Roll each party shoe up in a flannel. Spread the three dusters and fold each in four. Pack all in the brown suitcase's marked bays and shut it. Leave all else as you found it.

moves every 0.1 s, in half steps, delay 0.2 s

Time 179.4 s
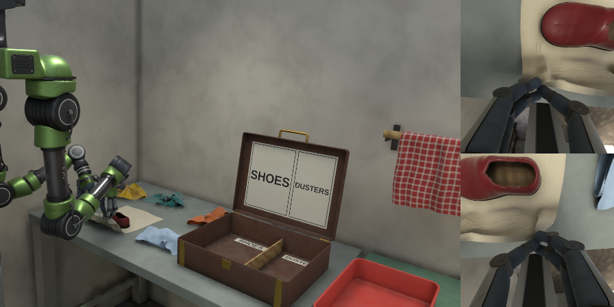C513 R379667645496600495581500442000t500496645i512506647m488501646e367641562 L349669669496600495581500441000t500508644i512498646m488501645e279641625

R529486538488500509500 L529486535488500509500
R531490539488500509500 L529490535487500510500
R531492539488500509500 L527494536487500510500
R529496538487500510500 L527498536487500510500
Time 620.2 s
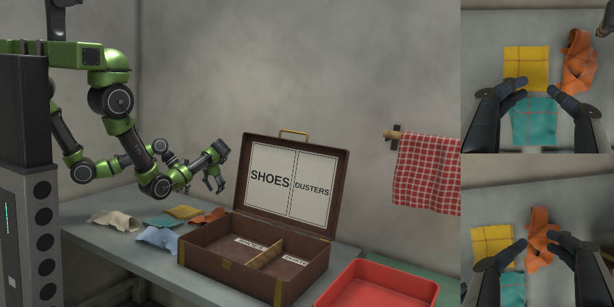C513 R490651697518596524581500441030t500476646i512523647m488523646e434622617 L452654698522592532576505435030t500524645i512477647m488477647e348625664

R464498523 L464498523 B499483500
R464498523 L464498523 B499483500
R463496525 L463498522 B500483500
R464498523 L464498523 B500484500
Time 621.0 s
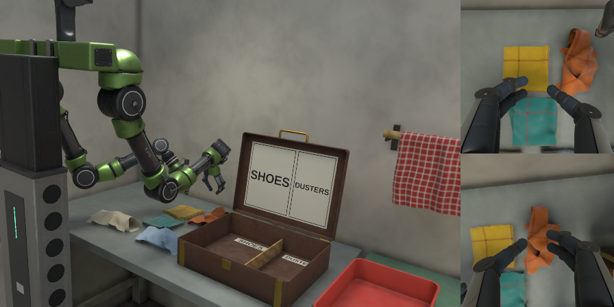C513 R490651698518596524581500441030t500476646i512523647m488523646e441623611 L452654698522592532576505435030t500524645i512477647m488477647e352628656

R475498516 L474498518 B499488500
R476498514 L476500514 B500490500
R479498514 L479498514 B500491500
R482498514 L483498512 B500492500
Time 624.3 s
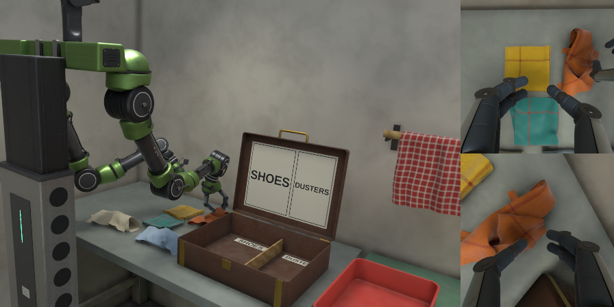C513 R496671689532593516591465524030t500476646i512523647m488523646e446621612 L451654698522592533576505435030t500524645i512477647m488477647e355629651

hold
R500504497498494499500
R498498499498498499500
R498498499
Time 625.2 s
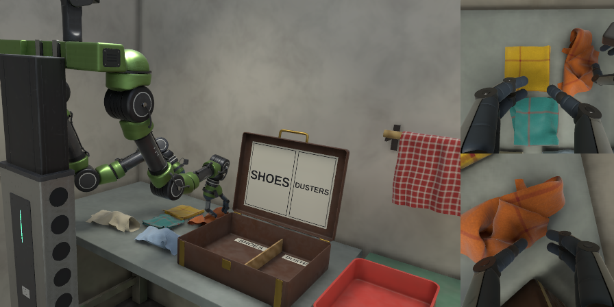C513 R497675688532593519583463541030t500476646i512523647m488523646e446621612 L451654698522592532576505435030t500524645i512477647m488477647e355629651

R503512500494494511500
R503512500494494511500
R502512501494494511500
R502510501494494511500
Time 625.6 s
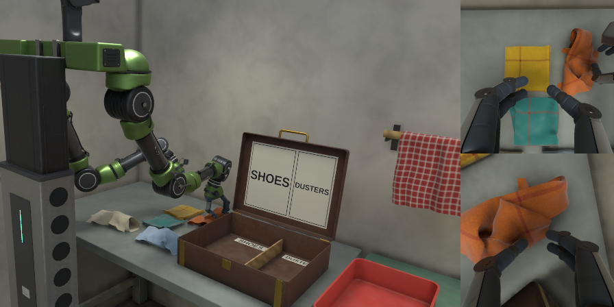C513 R497677688527595518584468544029t500477646i512522647m488523646e448619614 L451654698522592533576505435030t500524645i512477647m488477647e355629651

R500510503493492512500
R502514501492492514500
R503514502489492514500
R503514502488492516500
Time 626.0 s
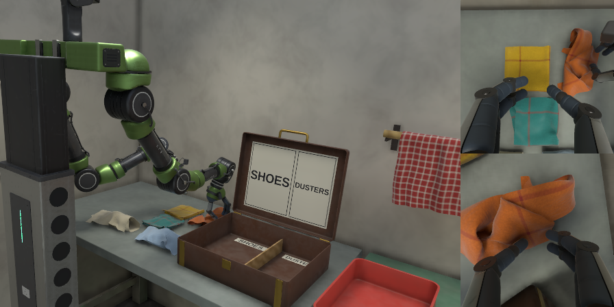C513 R498680688520597515584475548028t500477646i512522647m488523646e452616617 L451654698522592533576505435030t500524645i512477647m488477647e355629651

R503510502487490517500
R502510501487490517500
R500508500488490516500
R498506499492492514500
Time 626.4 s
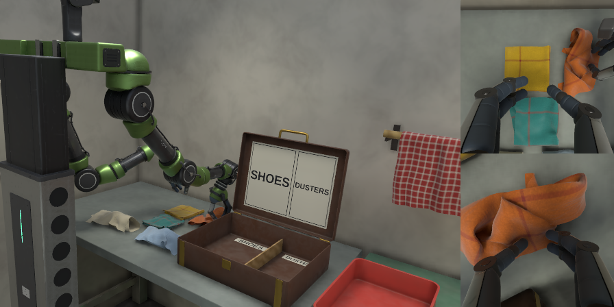C513 R498682689510599509583487554028t500477646i512522647m488523646e458608624 L451654698522592533576505435030t500524645i512477647m488477647e355629651

hold
R498500496498498503500
hold
hold
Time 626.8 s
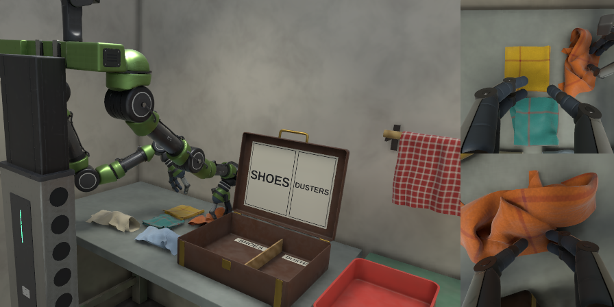C513 R498684689501600503581497559028t500477646i512522647m488523646e464598632 L451654698522592533576505435030t500524645i512477647m488477647e355629651

hold
hold
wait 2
R496498495
hold
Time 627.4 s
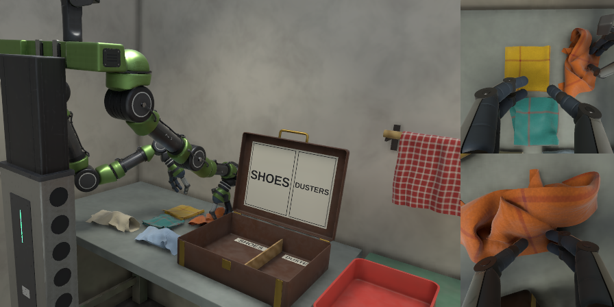C513 R498684689501600503581498559028t500477646i512522647m488523646e464597632 L451654698522592532576505435030t500524645i512477647m488477647e355629651

hold
hold
R502496497
R508494496
R512496494503500500500
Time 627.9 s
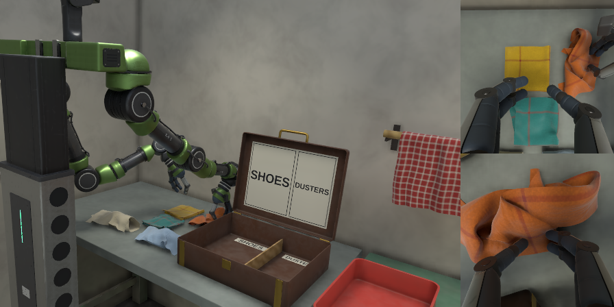C513 R498684689501600503581498559028t500477645i512522647m488523646e464598632 L451654698522592533576505435030t500524645i512477647m488477647e355629651

R513498493
hold
Rm500499500
hold
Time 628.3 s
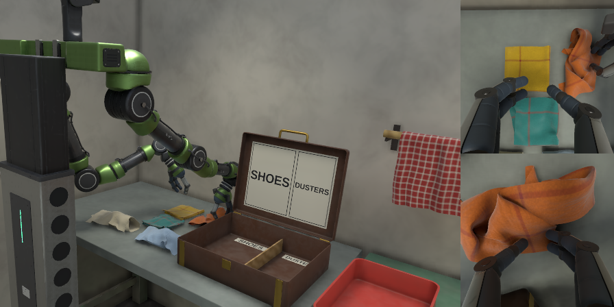C513 R500684688501600504581497559028t500477646i512522647m488523646e465597632 L451654698522592532576505435030t500524645i512477647m488477647e355629651

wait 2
R497498498
R497500498
R497504498
R497504498
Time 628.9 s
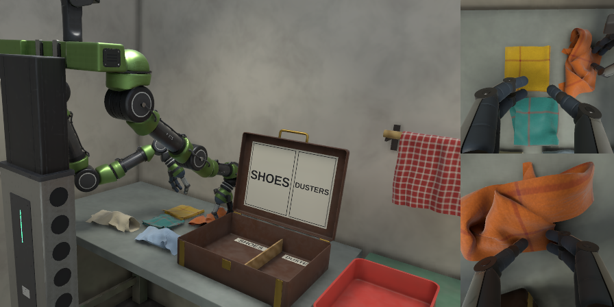C513 R501684688501600504581497559028t500477646i512522647m488522646e466596632 L451654698522592533576505435030t500524645i512477647m488477647e355629651

R497504498
R497504498
hold
hold
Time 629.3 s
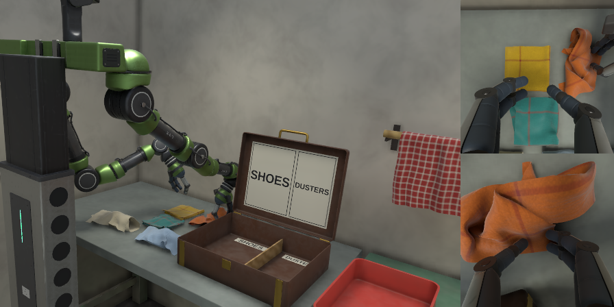C513 R501685688501600504581497559028t500477645i512522647m488522646e467594633 L451654698522592533576505435030t500524645i512477647m488477647e355629651

R498502496
hold
hold
hold
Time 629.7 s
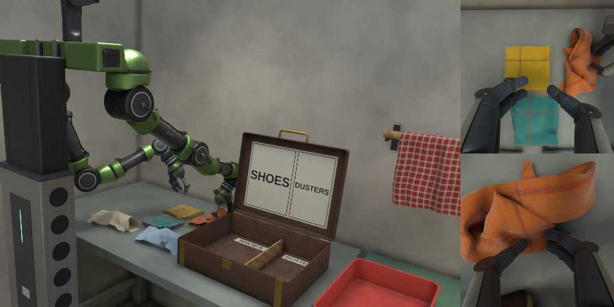C513 R501685688500600504581497559028t500477645i512522647m488522646e467593634 L451654698522592533576505435030t500524645i512477647m488477647e355629651

Rt500504501i500495500m500497501
Rm500496501
R495502496t500505500i500494500m500496500
Rt500506500i500494500m500494500
Rt500506500i500494500m500494500
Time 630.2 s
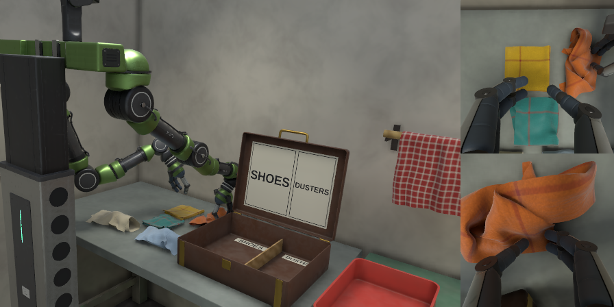C513 R501685688500600504581497559023t500479646i512519647m488520647e467593633 L451654698522592533576505435030t500524645i512477647m488477647e355629651

Ri500494500
Rt500505500i500494500m500494500
Rt500505500i500494500m500494500
Rt500505500i500494499m500494499
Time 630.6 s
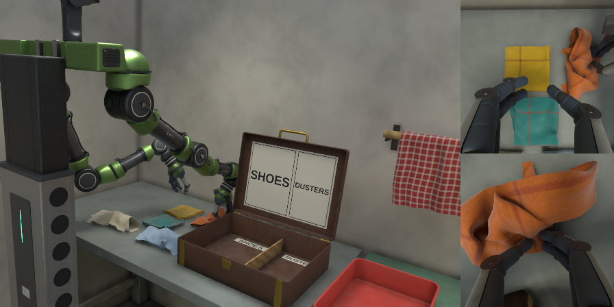C513 R501685688501600504581497559011t500485645i512513647m488514647e467594633 L451654698522592533576505435030t500524645i512477647m488477647e355629651

R496504495t500505500i500493499m500494499
Rt500505500i500493499m500494499
R496502495t500505500m500495500
Rt500499500i500493499m500495500
